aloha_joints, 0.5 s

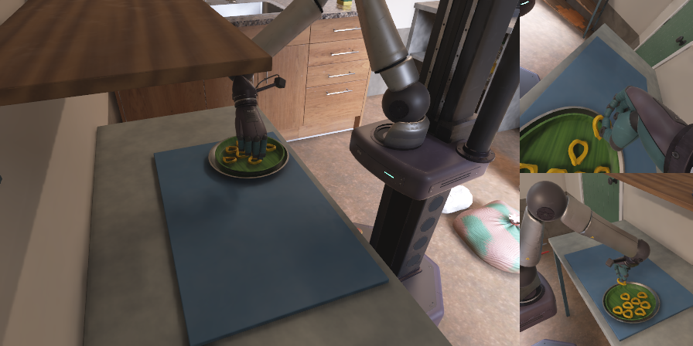R joints 62 34 37 103 18 61 -117, 432 -121 76, 1 0 -100, 20 98 0, 0, tips 17 38 107, 19 51 108, 6 43 70, -10 41 62, -22 40 56. Torso joints 553. Base. Camera 766 574 586, -36 -73 -59, -90 44 -1
[1.077, 0.593, 0.649, 1.792, 0.318, 1.069, -2.043, 0.00, 0.017, 0.038, 0.107, 0.019, 0.051, 0.108, 0.006, 0.043, 0.070, -0.010, 0.041, 0.062, -0.022, 0.040, 0.056, 0.553, 0.000, 0.000, 0.000]

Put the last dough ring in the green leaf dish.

[1.236, 0.603, 0.598, 1.776, 0.234, 1.218, -2.241, 0.00, 0.018, 0.041, 0.106, 0.020, 0.049, 0.107, 0.006, 0.043, 0.069, -0.010, 0.041, 0.062, -0.021, 0.040, 0.056, 0.553, 0.000, 0.000, 0.000]
